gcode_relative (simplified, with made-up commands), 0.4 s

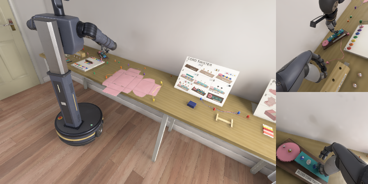R 581 -120 58, 0 0 -100, 67 -75 0, 15, tips 16 34 122, 23 63 124, 6 64 124, -10 40 62, -21 39 56. L 520 170 133, 1 0 -100, -70 71 -1, 19, tips 15 -30 125, 24 -63 125, 6 -64 126, -9 -41 62, -21 -39 57. Base. Camera -1022 -819 723, 80 12 -59, 20 -98 8

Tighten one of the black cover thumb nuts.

T1 G91 G1 X0.9 Y-0.4 Z5.1 A0.0 B0.0 C0.0 S27.3
T1 M100 (thumb) -0.9 -10.2 2.5
T1 M100 (index) 1.2 5.1 1.5
T1 M100 (middle) 0.0 5.3 1.7
T1 M100 (ring) 0.1 -0.1 5.3
T1 M100 (little) -0.5 -1.0 4.5
T2 G91 G1 X0.0 Y0.0 Z0.0 A0.0 B0.0 C0.0 S3.9
